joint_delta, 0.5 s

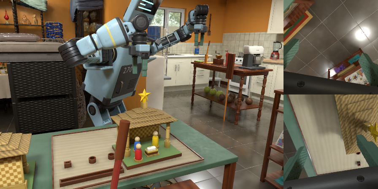R joints 114 71 -66 112 -79 114 -12, 406 -387 328, 1 -1 -100, 83 -56 2, 90. L joints 140 42 -84 89 -67 115 -127, 468 251 448, 0 0 -100, 0 100 0, 110. Torso joints 449. Base. Camera 907 -1187 467, -50 83 -25, 85 52 2

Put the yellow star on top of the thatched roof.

done
